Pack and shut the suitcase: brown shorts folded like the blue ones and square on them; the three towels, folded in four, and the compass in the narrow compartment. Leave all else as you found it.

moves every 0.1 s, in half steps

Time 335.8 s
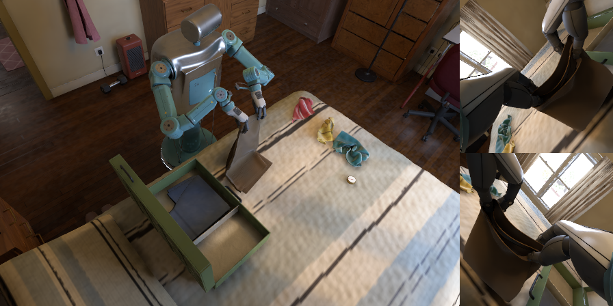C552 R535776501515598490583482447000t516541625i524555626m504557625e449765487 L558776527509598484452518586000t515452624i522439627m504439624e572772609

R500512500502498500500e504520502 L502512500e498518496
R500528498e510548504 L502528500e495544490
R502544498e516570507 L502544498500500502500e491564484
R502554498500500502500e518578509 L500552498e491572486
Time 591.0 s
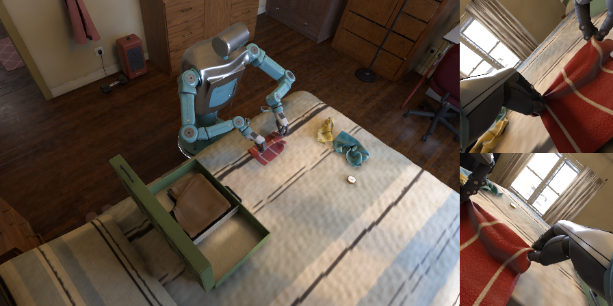C552 R571832513535591480572460443000t515541625i521554626m505545624e466807516 L605832547515596475449529581000t513463625i521457623m503449626e617804645

R519528481496500494500 L519528483496496498500e494506496
R517530481496500496500 L517530481496496498500
R517532483496500496500 L517532483496496498500
R515532483 L515534485498496498500
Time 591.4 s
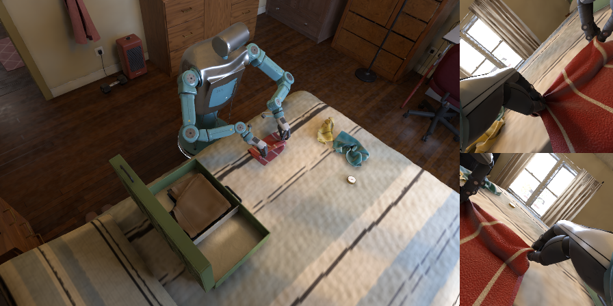C552 R576839508539590478570456444000t515541625i521554626m505545624e467810519 L609839543518595473447532578000t513463625i521457623m503449626e615806643

R513532483498500496500 L515534485498496498500
R511528487498500496500 L511528487
R508520490 L508522492498498498500
R504510494498500498500 L504512496
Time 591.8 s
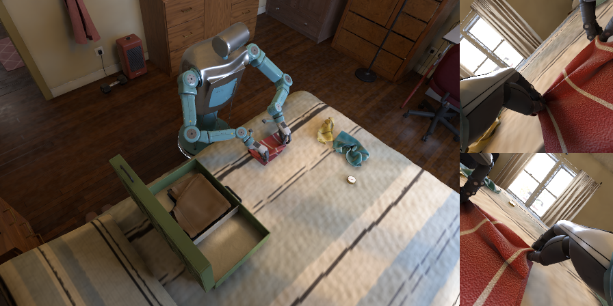C552 R578845506540589477569454445000t515541625i521554626m505545624e469813521 L611844540519594473446533577000t513463625i521457623m503448626e613808642

hold
hold
hold
R496490504502500502500e498490490 L498490504502500502500
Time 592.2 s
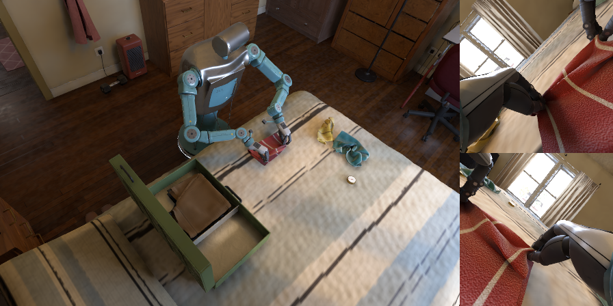C552 R578845505541588476569453445000t515541625i521554626m505545624e469813521 L612845540520594472446534577000t513463625i521457623m503448626e613809642

R492478508506500502500e497482484 L492478510504502502500
R487466511508500504500 L487468513506502502500
R483462517510498504500 L485460517506502504500
R481458517512498507500 L485456519506504504500e516474503
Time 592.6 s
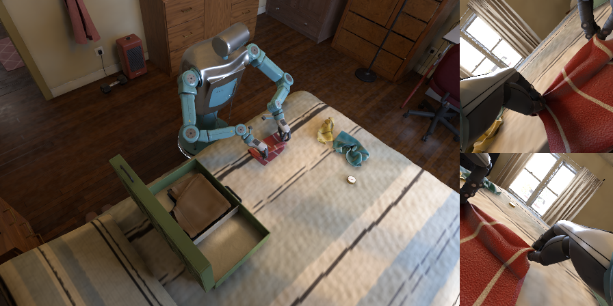C552 R576839508539590481571458443000t515541625i521554626m505545624e467809518 L609839542517595475446530579000t513463625i521457623m503449626e615806642

R481458519512498507500 L483456519508504504500e518472503
R483456519512498507500 L481460519508504504500
R479462519512498507500 L481462521508504504500
R475468525510498504500 L477470525506504504500
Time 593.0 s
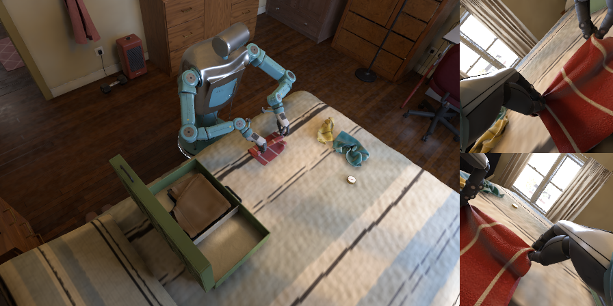C552 R572831512535593489573466441000t515541625i521554626m505545624e466804514 L605831547513597479448525582000t513463625i521457623m503449626e618801643

R470478531510498504500 L472478531506502504500
R468482532510498506500 L470482533506502504500
R468482532510498506500 L470482531506502502500
R468482532510500506500e488486491 L470482531506504502500
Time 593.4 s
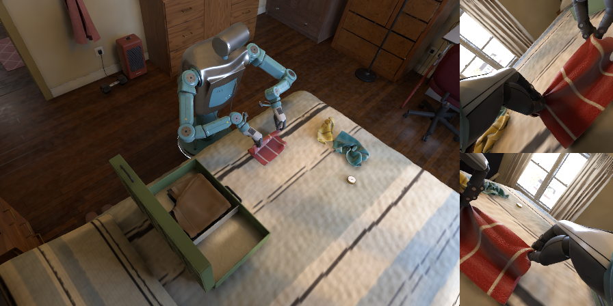C552 R566827518532595495575472440000t515541625i521554626m505545624e463803513 L600827553511598482449521583000t513463625i521457623m503449626e619800644

R468482532510500506500 L470482533506504502500
R468482532510498506500 L470484533506502504500
R470482531510498504500 L470484531506502504500e506488500
R475486525508500504500 L475486525506502502500
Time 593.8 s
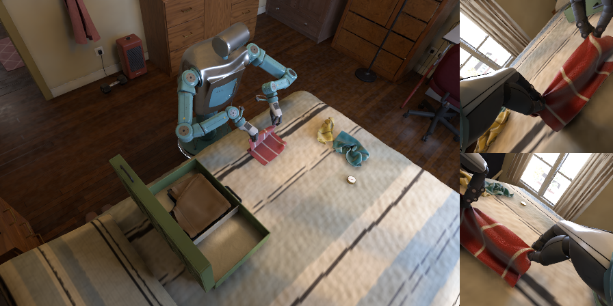C552 R558823526528596503576480439000t515541625i521554626m505545624e460800512 L592823560508599486450516585000t513463625i521457623m503449626e619799645

R481490519506500504500 L481490519
R489494511 L489494511502502502500
hold
L502500500502500500500
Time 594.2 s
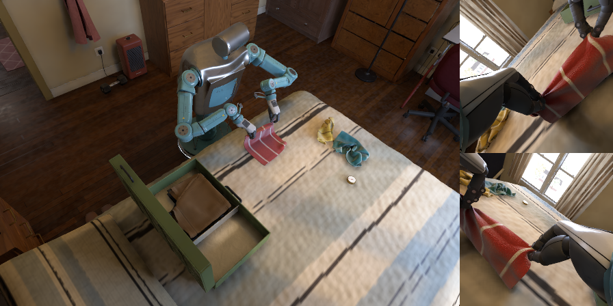C552 R556821529526596505577483438000t515541625i521554626m505545624e460800512 L590821563507599488451514586000t513463625i521457623m503449626e620798645

hold
hold
hold
L500500500
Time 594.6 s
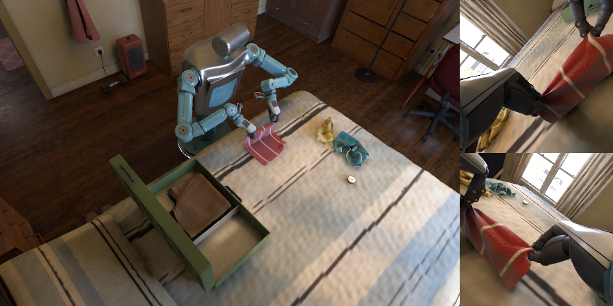C552 R556821529526596505577483438000t515541625i521554626m505545624e460800512 L590821563507599488451514586000t513463625i521457623m503449626e620798644

hold
R502502496 L502502498
R506508490502500498500 L508506492
R513514485504498496500 L515512487500498500500
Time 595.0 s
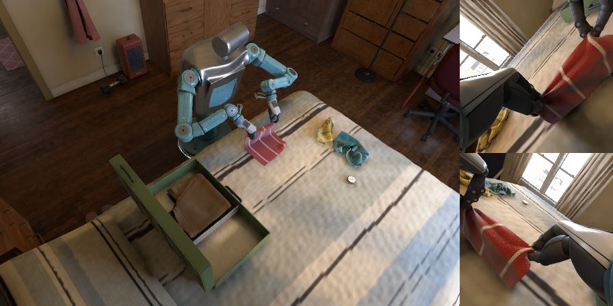C552 R556822529527596506577483438000t515541625i521554626m505545624e460800512 L591822562507599488451514586000t513463625i521457623m503449626e620798644

R517516479504498496500 L519518481
R521520475504498496500 L521520477498498500500
R523520475506498496500 L523522477498496500500
R521522475506500496500 L521522479
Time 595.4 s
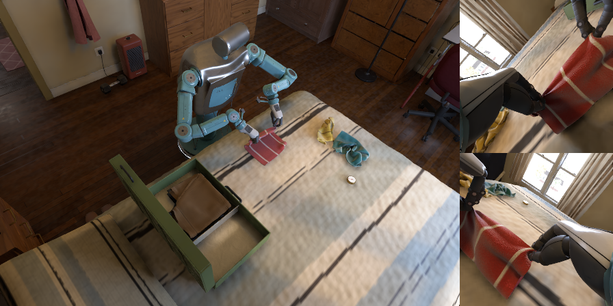C552 R560825525528595509577483439000t515541625i521554626m505545624e459801512 L594825558507599488450514585000t513463625i521457623m503449626e619799644

R519524477504500494500 L519524479500498500500
R519528479504500494500 L519528481500498500500
R517530481504502496500 L519530483500496500500
R517530481504502496500e502506504 L519530485
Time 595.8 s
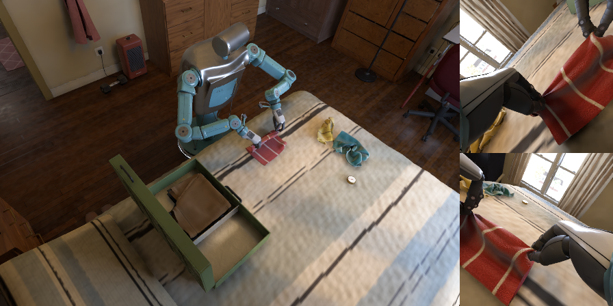C552 R565831520532594513576483438000t515541625i521554626m505545624e460804514 L599831553507599488447514584000t513463625i521457623m503449626e618801643

R517530481504502496500 L517530485500496500500
R515530481504502496500 L517530483
R515532481504502496500 L517532485500496498500
R515532481504504494500 L515532485500496498500
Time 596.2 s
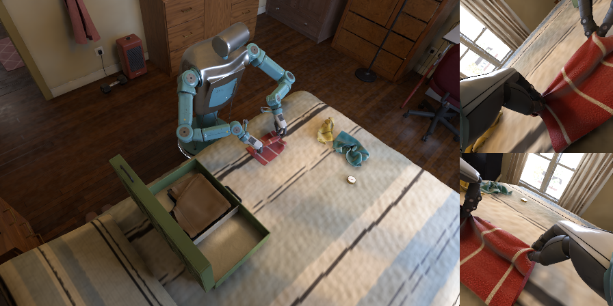C552 R568838516534593516575483436000t515541625i521554626m505545624e461805515 L602838550508599488445514583000t513463625i521457623m503449626e616803642

R513532483 L513534487500496500500
R511528487502504496500 L513532489500496500500e496506496
R509522488 L510526491500496500500
R506514492502502498500 L508514494
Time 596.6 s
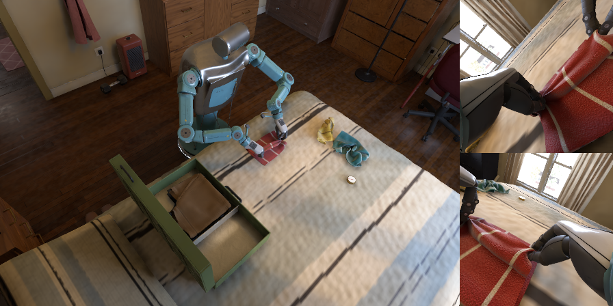C552 R571844513537591517573483434000t515541625i521554626m505545624e462808517 L605844547508599489443514581000t513463625i521457623m503449626e615805641

R502508496 L504508498
L502502500
hold
hold
Rt502515495i499488496m500499499 Lt503484494i499502499m501505497
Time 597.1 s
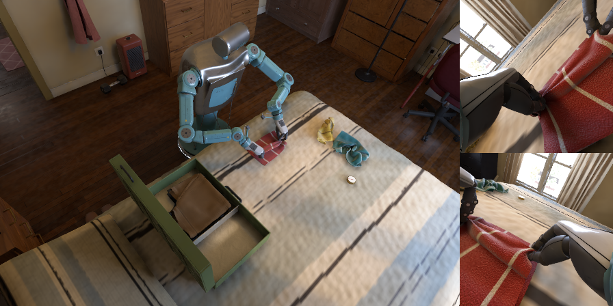C552 R571845512537591517573483434000t515541625i521554626m505545624e462809517 L605845547508599489443514581000t513463625i521457623m503449626e615805641

Rt501502498i500499499m499509501 Lt502495498i501491503m501496499
Rt500486500i500512500m499520501 Lt502509499i501478503m501489500
Rt500483500i499515500m500522502 Lt502514500i501477503m501487499
Rt501482500i499515498m500518500 Lt502515500i501478500m501486498
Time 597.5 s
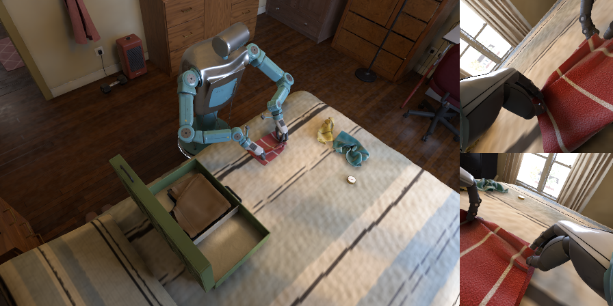C552 R571845512537591517573483434021t515529625i521566627m504565626e462809517 L605845547508599489443514581019t515472624i521440625m504434626e615805641

Rt500491500i500508499m500509500 Lt500508500i499481498m501489498
Rt500497500 Li499484498m501493498
Ri500501500 Li499488499
Li499492500m501502499
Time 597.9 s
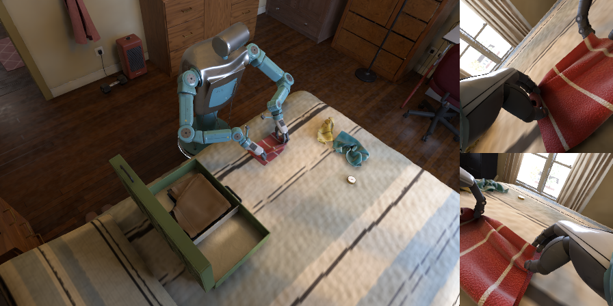C552 R571845512537591517573483434032t515523625i521571625m504570625e462809517 L605845547508599489443514581038t515477624i521426623m504422624e615805641

Li499495501m501505500
Lm500507500
Ri500499500 Li499497502m500509500
R502496498 L500498498i499498502m500510499
R504492496 L502494496i500498502m501510499
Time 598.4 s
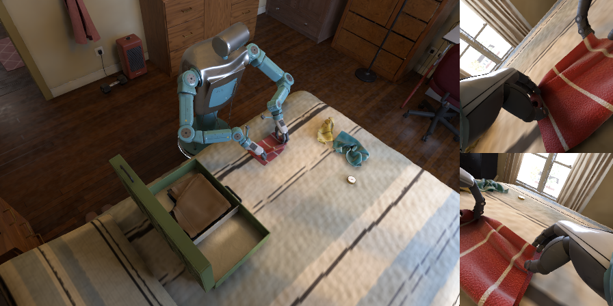C552 R572844512537591517573483434032t515523625i521571625m504570625e462809517 L605845547508599489443514581035t515477624i521428625m504426626e615805641

R504488494i500499500 L504488496i500497502m501510499
R504488494 L506488496i500497501
R504488494i500499500 L506488494i500496501m501509498
R504488494i500499500 L506488494
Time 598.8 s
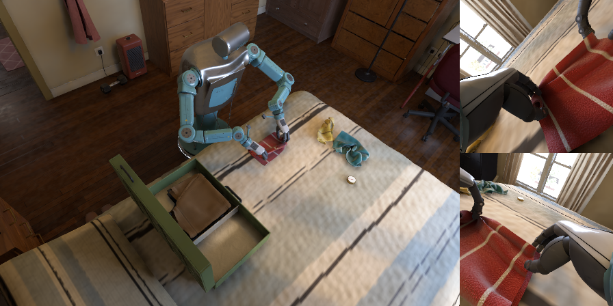C552 R572842511537591517573483434032t515523625i521570625m504570625e463807516 L606843546508599489443514581032t515477624i521431625m504429626e615804640

R504488494 L504488494
R504488496i500499500 L504488494m501507497
R504492496 L504490496
R502496498 Li500494501
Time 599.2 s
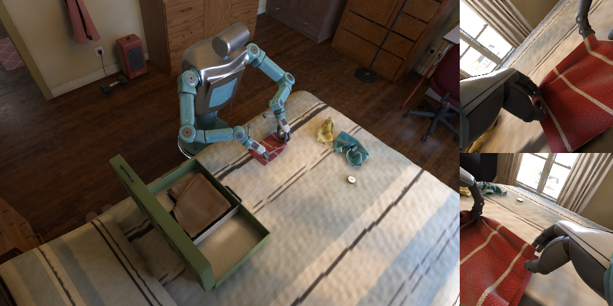C552 R573840510537591517573483434032t515523625i521570625m504570625e464806516 L607840545508599489443514581031t515477624i521431625m504431626e616803639

L500500500
Li500493501
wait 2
R498500502t500495500i500505500m500505500 L498500504t500505500i499487501m500499498
R496500504t500489500i500512499m500511500 L494500508t500511500i499479500m500491498
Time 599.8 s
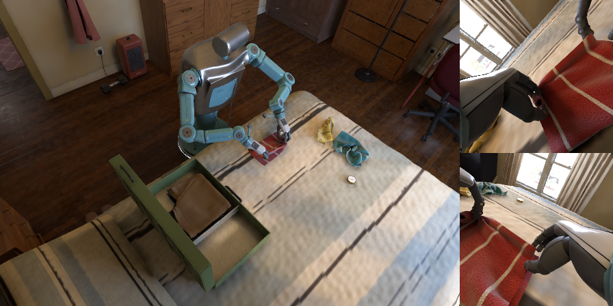C552 R573840510537591517573483434037t515521625i521573626m504573625e464806516 L607840545508599489443514581037t515479624i521426626m504428625e616803639

R494500506t500488500i500515499m500512500 L492500510t500512500i499477499m500488498
R494500504i500513499 L492500510i499481498m501490499
R496500504i499509499 L492500508m501494500
R496500506i500500501 L492500508i499496499
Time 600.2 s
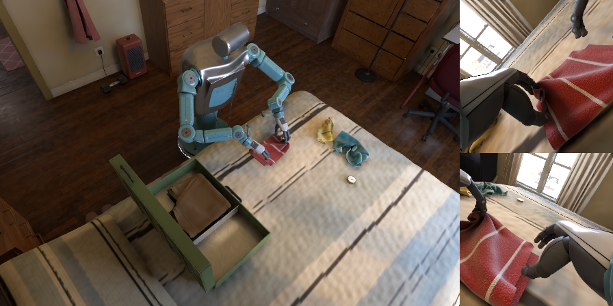C552 R572840511537591517573483434059t515511625i521588624m504583625e463807516 L605840547508599489443514581064t515489624i521405624m504415624e616804640

R496500506i500496501 L494500510i499501500
R496498506 L494498510i499504500m501500501
R498490504i500497500 L494492508i499506500
R500482502 L494486506i499508500m500500501
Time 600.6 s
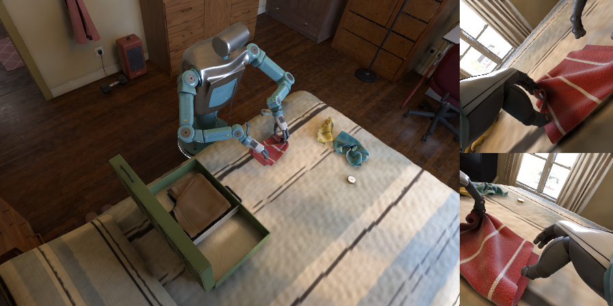C552 R571839512537591517573483434058t515510625i521584625m504583625e462807516 L604839549508599489443514581063t515490624i521407624m505416624e616804641

R500476500 L496482506i499509501
R500476500e500484490 L496482506i500509501m500499501
R500476500 L496480504i500509501
R500478500 L496480504i500508500m500497501
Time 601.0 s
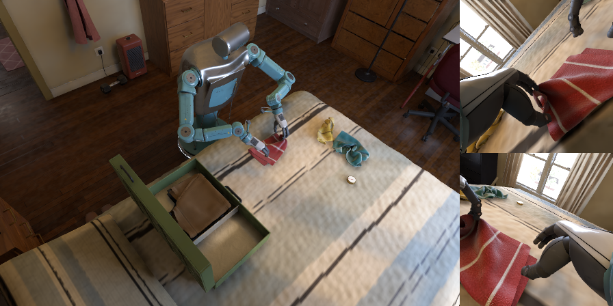C552 R571833512537591517573483434058t515510625i521583625m504583625e463804514 L603835550508599489443514581058t515490624i521415625m504419625e616803641

R500476500 L496480504i499507500
R500478500 L496482504e506488498
R500486500 L496490504
hold
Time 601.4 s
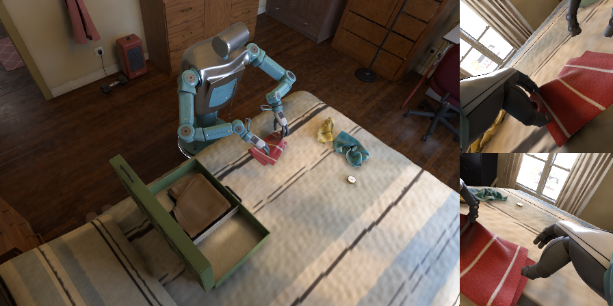C552 R571830512537591517573483434058t515510625i521583625m504583625e463802513 L602832551508599489443514581056t515489624i521420625m504416626e617801641

L500500500i499500500
Li500499500
hold
Li500498500m501500500
Li500498500
Li500497500
Lm500501500
Li500497500m500502500
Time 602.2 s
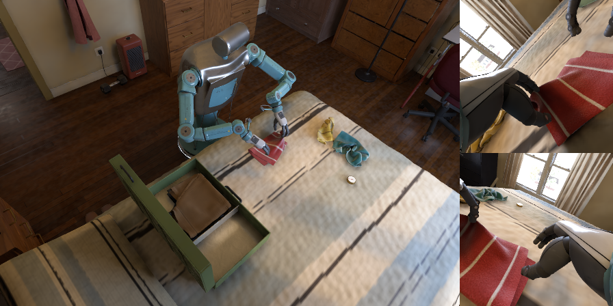C552 R571830512537591517573483434058t515510625i521583625m504583625e463802513 L602832551508599489443514581057t515489624i521419625m504415626e617801641

L502504496i500497500
L504510492m500503500
L508516490
L511520489i500498500
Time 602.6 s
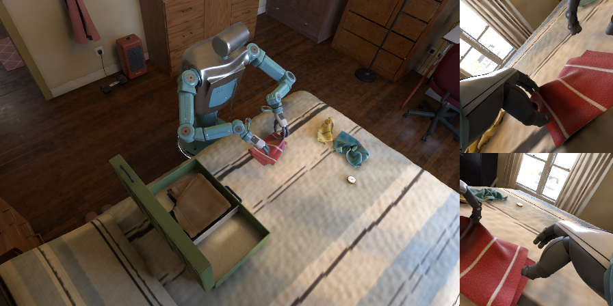C552 R571830512537591517573483434058t515510625i521583625m504583625e463802513 L603833550508599489443514581058t515489624i521417625m504416626e617802640

L509522486
L509522486m500502499
L511520487
L511520489498498500500
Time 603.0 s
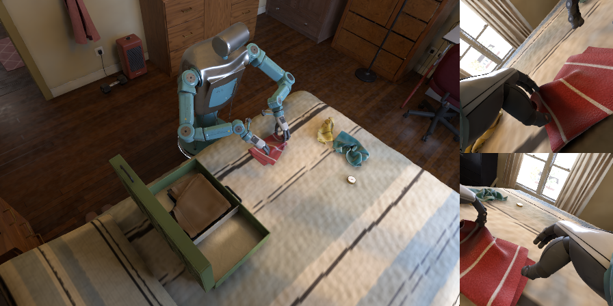C552 R571830512537591517573483434058t515510625i521583625m504583625e463802513 L605838547508599489443514581057t515489624i521417625m504418625e616803639

L508518490
L504512492
L502506494m501500500
hold
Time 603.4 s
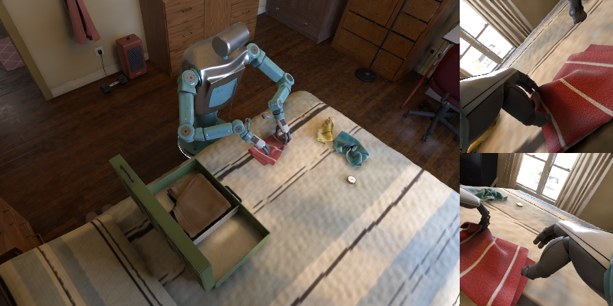C552 R571830512537591517573483434058t515510625i521583625m504583625e463802513 L606841545508599488442514580057t515489624i521417625m504418625e615804639

hold
hold
Li500506500m500491500
Li501505501m500491501
Lm500491501
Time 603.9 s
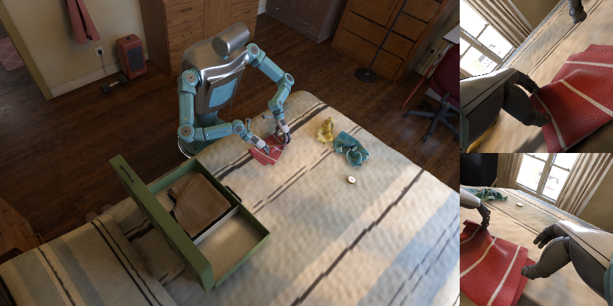C552 R571830512537591517573483434058t515510625i521583625m504583625e463802513 L606841545508599488442514580059t515489624i522420626m504411625e615804639

Li500505500m500491500
Li500506500m500492499
Li499506500
Li500505500
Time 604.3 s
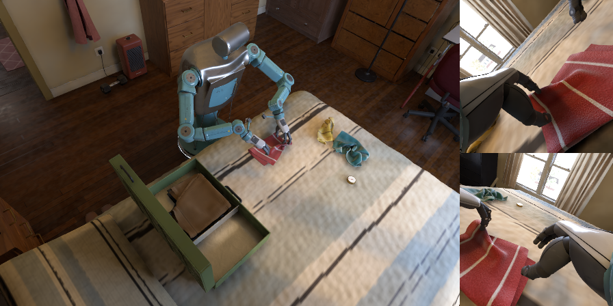C552 R571830512537591517573483434058t515510625i521583625m504583625e463802513 L606841545508599488442514580060t515489624i522427626m504402625e615804639

Li500506499
Li500506499
Li499506499
hold
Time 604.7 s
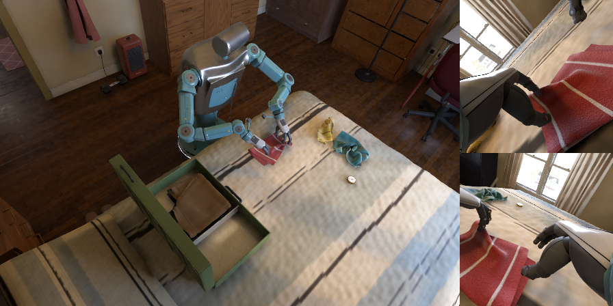C552 R571830512537591517573483434058t515510625i521583625m504583625e463802513 L606841545508599488442514580057t515489624i521434625m504401625e615804639

Li500502500
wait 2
L500494500
L502486500
L502476500
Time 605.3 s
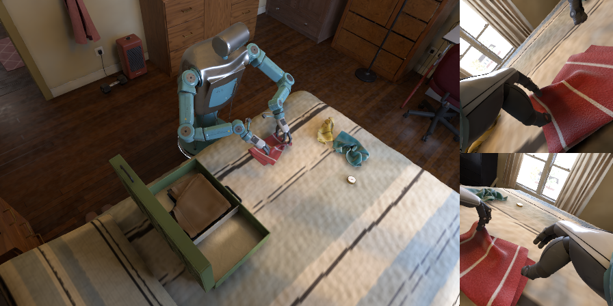C552 R571830512537591517573483434058t515510625i521583625m504583625e463802513 L606840545508599488442514580056t515489624i521435625m504401625e615804638

L500472502
L500470502
L502472500502502500500
L502470500e510480495
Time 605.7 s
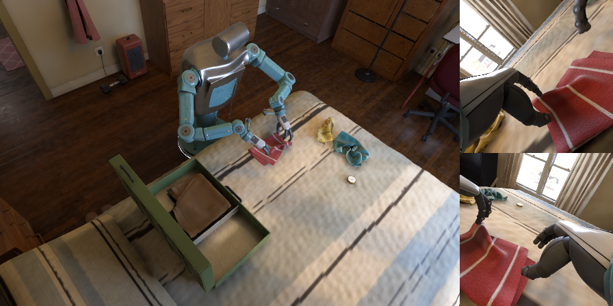C552 R571830512537591517573483434058t515510625i521583625m504583625e463802513 L606834545508599488442514580056t515489624i521435625m504401625e616802638

L502470502
L500472502
L500472500
L500476500
